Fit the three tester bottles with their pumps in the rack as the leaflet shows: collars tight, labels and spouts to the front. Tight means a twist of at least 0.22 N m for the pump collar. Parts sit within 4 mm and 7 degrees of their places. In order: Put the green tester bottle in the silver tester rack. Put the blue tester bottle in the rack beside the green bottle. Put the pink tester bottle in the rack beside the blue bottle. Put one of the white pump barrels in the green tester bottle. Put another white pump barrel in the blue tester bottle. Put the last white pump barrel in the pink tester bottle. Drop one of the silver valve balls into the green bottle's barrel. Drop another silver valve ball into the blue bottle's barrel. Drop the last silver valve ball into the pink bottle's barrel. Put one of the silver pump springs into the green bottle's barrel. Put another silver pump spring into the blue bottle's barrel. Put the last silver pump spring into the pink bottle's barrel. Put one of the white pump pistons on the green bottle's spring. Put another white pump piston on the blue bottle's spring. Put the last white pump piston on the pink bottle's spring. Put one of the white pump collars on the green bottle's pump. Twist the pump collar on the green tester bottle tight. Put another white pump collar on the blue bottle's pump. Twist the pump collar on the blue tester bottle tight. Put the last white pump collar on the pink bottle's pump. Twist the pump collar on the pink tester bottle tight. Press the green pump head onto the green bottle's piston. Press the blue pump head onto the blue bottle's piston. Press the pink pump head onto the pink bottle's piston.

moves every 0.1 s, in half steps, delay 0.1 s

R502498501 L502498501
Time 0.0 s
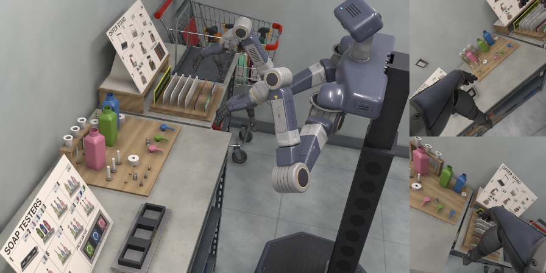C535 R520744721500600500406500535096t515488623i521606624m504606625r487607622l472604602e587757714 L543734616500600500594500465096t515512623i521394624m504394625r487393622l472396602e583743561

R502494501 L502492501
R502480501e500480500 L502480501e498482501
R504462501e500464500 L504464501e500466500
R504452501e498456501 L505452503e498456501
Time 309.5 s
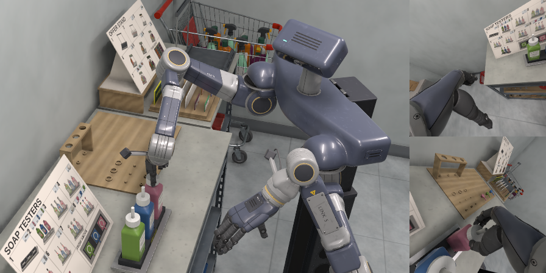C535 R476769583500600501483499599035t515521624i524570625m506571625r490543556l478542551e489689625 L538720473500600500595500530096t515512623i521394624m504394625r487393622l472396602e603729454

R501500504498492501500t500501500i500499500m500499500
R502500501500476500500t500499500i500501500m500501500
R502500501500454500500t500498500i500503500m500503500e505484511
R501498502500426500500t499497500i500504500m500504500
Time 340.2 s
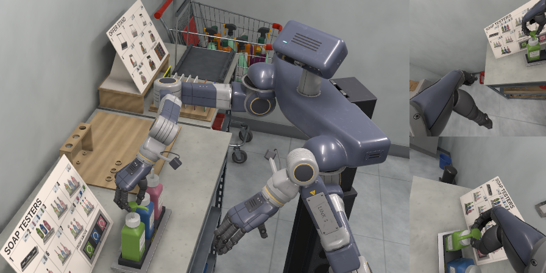C535 R466756536500600500421500439021t514526624i524561625m507563625r490543556l478542551e485718631 L538720473500600500595500530096t515512623i521394624m504394625r487393622l472396602e603730454

R503502503500502500500
hold
R501502504t505528491m499485493
Rt503521494i498491497m499489495
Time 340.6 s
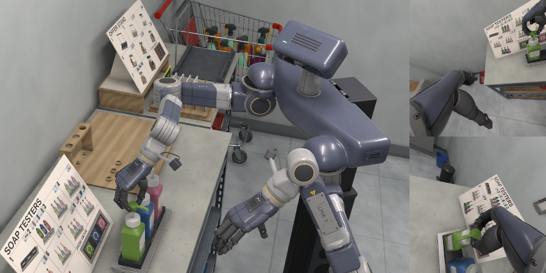C535 R466756536500600500419500441021t514526624i524561625m507563625r490543556l478542551e485717630 L538720473500600500595500530096t515512623i521394624m504394625r487393622l472396602e603730454

R501500502t501507498i499497499m500496498
Rt499499500i500501500m500501500
R503498503t499498500i500502500m500502500
R503498503t500497500i500503500m500503500
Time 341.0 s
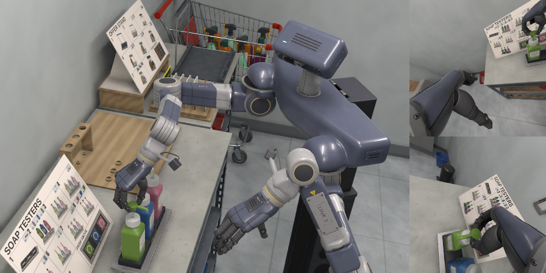C535 R466756536500600500419500441023t514525624i524562625m507564625r490543556l478542551e485717630 L538720473500600500595500530096t515512623i521394624m504394625r487393622l472396602e603730454

Rt500497500i500504500m500504500
Rt501492500i500512500m500511500r500498504l501498502
Rt501495500r500499504l500499503
Rm500506500r500498507l500498506
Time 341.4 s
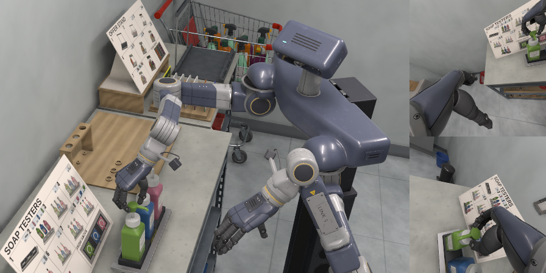C535 R466756536500600500419500441034t514520624i524568625m507570625r490542557l478541551e485717630 L538720473500600500595500530096t515512623i521394624m504394625r487393622l472396602e603730454

Rt501500500l500500504
Rr500500504l500500502
R501496504t500501500r500500502l500500502
R501476504r500500502
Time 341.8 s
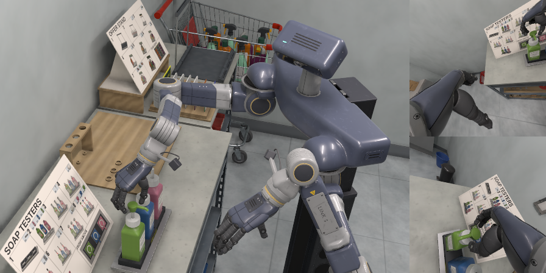C535 R466756536500600500419500441043t515517624i524575625m507576625r490540563l478540557e485717630 L538720473500600500595500530096t515512623i521394624m504394625r487393622l472396602e603730454

R500458508r500500502
R498462530l501500501e501478525
R492476559
R487490589
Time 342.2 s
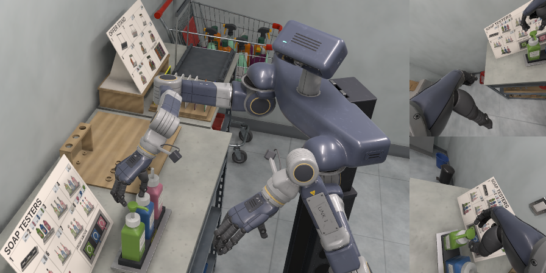C535 R466749539500600500419500441043t515518624i524575625m507576625r490540566l478540559e485714632 L538720473500600500595500530096t515512623i521394624m504394625r487393622l472396602e603729454

R483502613500498500500l500499501
R484510622e534524609
R486514621499498498500e544522608
R488516620e553526603
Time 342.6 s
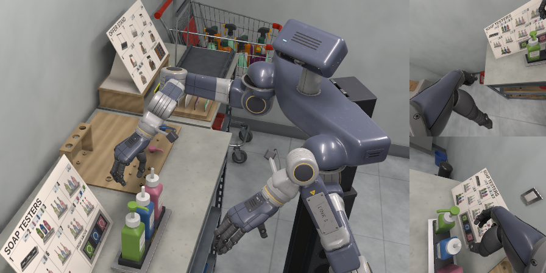C535 R462749561500600500420500441043t515518624i524575625m507576625r490540566l478539560e490718654 L538720473500600500595500530096t515512623i521394624m504394625r487393622l472396602e603729454

R490518620500498500500e564534598
R491518619500496500500e572532589
R494522621e577532577
R496524622502498499500e583534569
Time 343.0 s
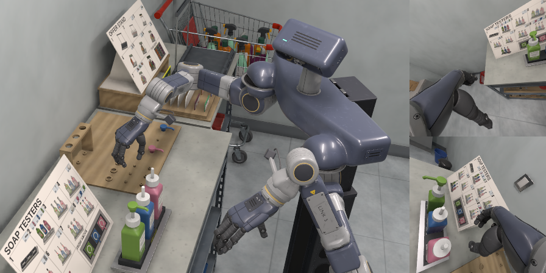C535 R459753588500600499421499439043t515518624i524575625m507576625r490540566l478539560e504724676 L538720473500600500595500530096t515512623i521394624m504394625r487393622l472396602e603729454

R498524621502496499500e587532560
R502526618e588532551
R504526618500498500500e587530539
R508528619500496500500e584530529
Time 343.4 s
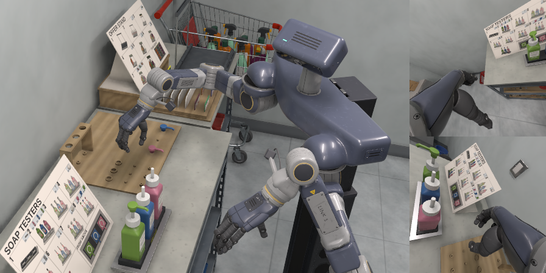C535 R458759615500600500422500437043t515518624i524575625m507576625r490540566l478539560e524732690 L538720473500600500595500530096t515512623i521394624m504394625r487393622l472396602e603730454

R510528618e579528520
R512528617502498499500e573524514
R514528619502496499500e565520510
R518530618e558518506
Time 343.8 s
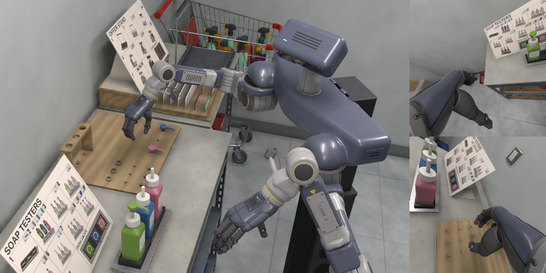C535 R460765641500600500423500436043t515518624i524575625m507576625r490540566l478539560e543738695 L538720473500600500595500530096t515512623i521394624m504394625r487393622l472396602e603729454

R519530615e551516502
R521532615500498500500e544512500
R524534616502496499500e535508498
R525534614502496499500e529506498
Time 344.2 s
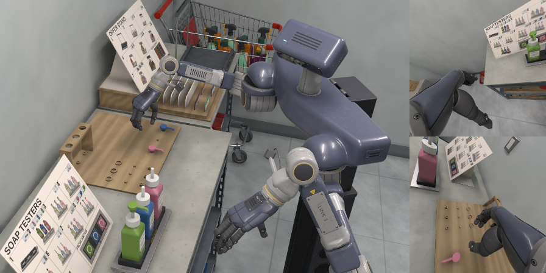C535 R464772667500600499425500434043t515518624i524575625m507576625r490540566l478539560e555742696 L538720473500600500595500530096t515512623i521394624m504394625r487393622l472396602e603729454

R529536612e520504498
R531538612500498500500e515502500
R530538608e504498501
R529538600502498499500e496496501
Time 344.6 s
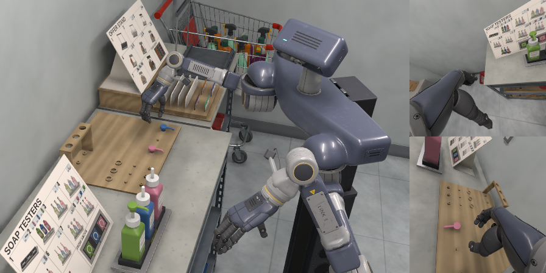C535 R470781692500600499426500433043t515518624i524575625m507576625r490540566l478539560e560744696 L538720473500600500595500530096t515512623i521394624m504394625r487393622l472396602e603730454

R529540590e492496502
R523540572e488498501
R517536551e487500500
R510532528
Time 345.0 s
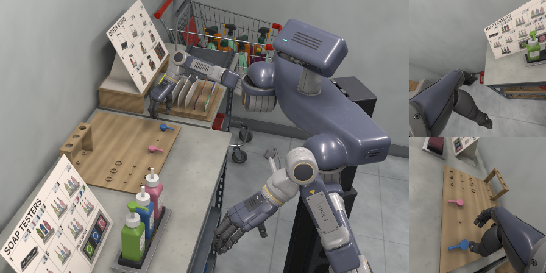C535 R476790712500600499427500432043t515518624i524575625m507576625r490540566l478539560e558743696 L538720473500600500595500530096t515512623i521394624m504394625r487393622l472396602e603730454

R505528509
R502516501
hold
hold
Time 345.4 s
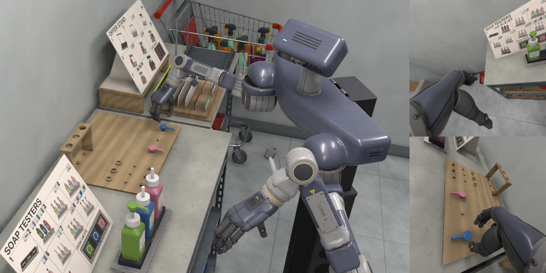C535 R477796716501600500427500432043t515518624i524575625m507576625r490540566l478539560e557744695 L538720473500600500595500530096t515512623i521394624m504394625r487393622l472396602e603729454

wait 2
R501500498
R501500496501498502500
R503498497
R504498499500500500500
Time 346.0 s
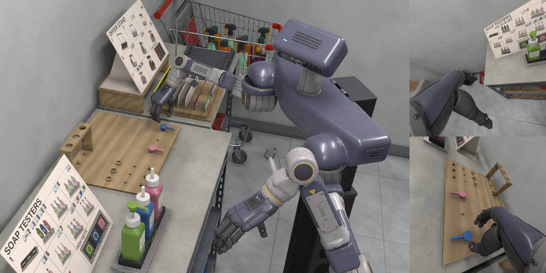C535 R476796716500600500427500432043t515518624i524575625m507576625r490540566l478539560e557745695 L538720473500600500595500530096t515512623i521394624m504394625r487393622l472396602e603729454

R502498499
hold
R502502499t500504500i500497500m500496500
R504524501t500505500i500496500m500495500
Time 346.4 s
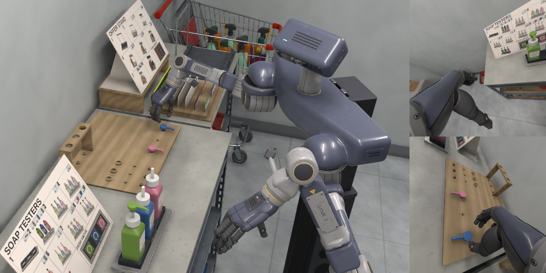C535 R477796716500600500427500432043t515518624i524575625m507576625r490540566l478539560e557745695 L538720473500600500595500530096t515512623i521394624m504394625r487393622l472396602e603729454

R504546501m500495500
R504548499t500504500i500496500m500495500
R502536499t500504500i500496500m500495500
R502518501m500495500
